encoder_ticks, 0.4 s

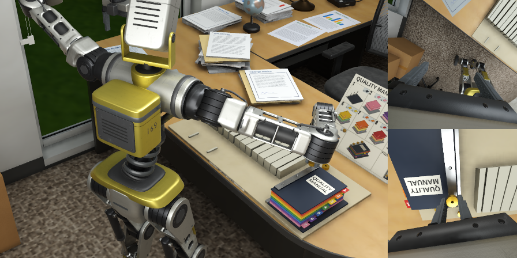R joints 49 75 -65 96 78 -76 -148, 395 -429 862, 0 0 -100, 21 98 0, 25. L joints -2 115 29 117 -56 99 -143, 309 331 1181, 0 0 -100, 0 -100 0, 110. Torso joints 444. Base. Camera -969 -779 1972, 69 42 -59, 54 -84 2
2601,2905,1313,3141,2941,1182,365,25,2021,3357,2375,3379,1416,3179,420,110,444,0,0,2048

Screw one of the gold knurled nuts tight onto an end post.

2595,2889,1308,3124,2934,1186,363,0,2022,3356,2375,3380,1415,3179,420,110,444,0,0,2048
